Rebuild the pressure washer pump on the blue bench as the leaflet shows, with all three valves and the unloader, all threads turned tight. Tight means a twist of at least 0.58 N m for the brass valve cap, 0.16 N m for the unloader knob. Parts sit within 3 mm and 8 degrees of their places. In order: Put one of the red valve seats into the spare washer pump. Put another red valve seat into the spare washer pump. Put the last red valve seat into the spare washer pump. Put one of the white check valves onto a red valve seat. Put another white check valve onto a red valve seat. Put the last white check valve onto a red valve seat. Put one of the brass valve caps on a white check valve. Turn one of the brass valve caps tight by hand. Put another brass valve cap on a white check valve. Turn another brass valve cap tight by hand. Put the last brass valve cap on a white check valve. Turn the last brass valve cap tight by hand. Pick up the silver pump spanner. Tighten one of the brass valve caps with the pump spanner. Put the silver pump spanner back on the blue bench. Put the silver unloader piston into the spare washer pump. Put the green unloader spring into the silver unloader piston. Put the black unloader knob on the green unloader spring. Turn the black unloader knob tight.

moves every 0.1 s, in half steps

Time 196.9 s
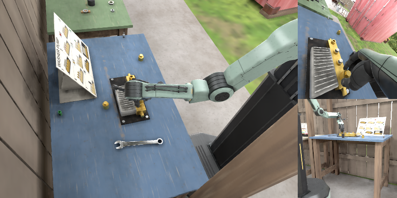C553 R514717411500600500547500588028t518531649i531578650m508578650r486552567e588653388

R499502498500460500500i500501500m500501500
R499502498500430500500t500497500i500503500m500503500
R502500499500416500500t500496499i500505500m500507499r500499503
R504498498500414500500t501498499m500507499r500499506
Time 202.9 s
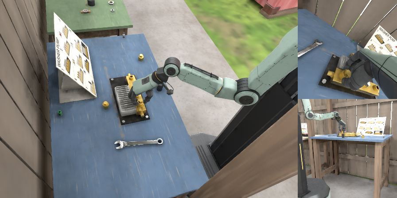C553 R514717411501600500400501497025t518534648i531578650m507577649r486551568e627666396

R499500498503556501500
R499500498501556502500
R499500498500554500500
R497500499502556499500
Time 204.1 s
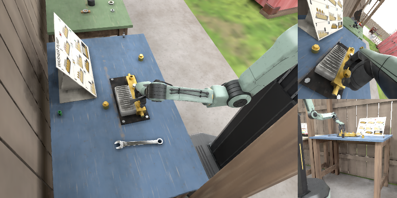C553 R514717410500600499483501598025t518534648i531578649m508577649r486551568e609662389

R498500501501584497500
R498500501501586497500
R498498501501578497500t503509498i499496499
R498498501499544498500t501503500i500498500m500499500
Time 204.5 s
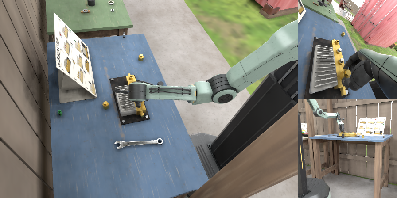C553 R514717410500600500543500590025t518534648i531578649m508578649r486551568e590654388

R498498501499510498500t500499500i500501500m500501500
R501498502499496498500
R500500500500488500500i500501500m500501500
R498500501500460500500t501500500i500501500m500501500
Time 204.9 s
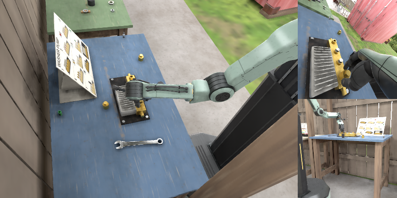C553 R514717410500600499544501590028t518531648i531579649m508579649r486551568e589654388

R498500501500430500500t500498500i500503500m500503500
R502500499500416500500t500496500m500504500
R504500498501414502500t500497500
R502500499501416502500i500501500r500499503
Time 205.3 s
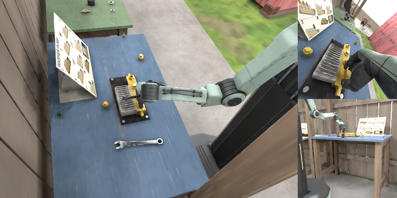C553 R513717410501600499496501600034t518529648i531582649m508582649r486551568e607662389

R501500502501420502500t501500500i500502500r500498507
R500500500501426502500r500497508
R500500500501430502500t501500500m500501500r500498507
R500500500499436503500r500500505
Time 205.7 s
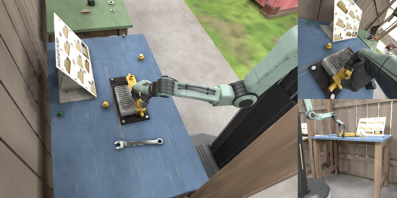C553 R514717410501600501436501576036t519528648i531584649m508584650r487548576e622666392

R501500502499440503500r500500503
R500500500498442501500r500500502
R500500500498444501500
R498500501499444503500
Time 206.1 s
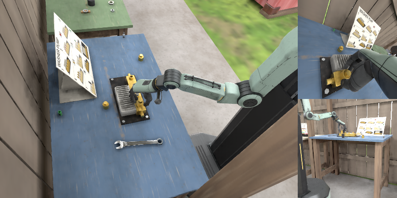C553 R514717410501600500409501541037t519528648i531584650m508584650r487548579e628667393

R501500502501446502500
R501500502500446500500
R500500500498446501500
R500502500498444501500
